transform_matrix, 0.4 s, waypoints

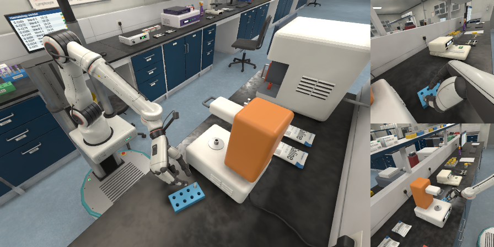R 690 64 82, 66 23 -71, 33 -94 0, 8, tips 21 45 177, 25 88 178, 6 62 105, -14 57 94, -30 55 85. Camera 921 -194 703, -48 55 -68, 77 64 -2
matrix: 0.674 0.329 0.661 0.690 0.232 -0.944 0.234 0.064 0.701 -0.005 -0.713 0.082; gripper: 0.008; thumb: 0.021 0.045 0.177; index: 0.025 0.088 0.178; middle: 0.006 0.062 0.105; ring: -0.014 0.057 0.094; little: -0.030 0.055 0.085

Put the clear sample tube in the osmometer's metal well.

matrix: 0.674 0.329 0.661 0.693 0.232 -0.944 0.234 0.067 0.701 -0.005 -0.713 0.077; index: 0.027 0.088 0.178; middle: 0.004 0.062 0.106; little: -0.030 0.056 0.085
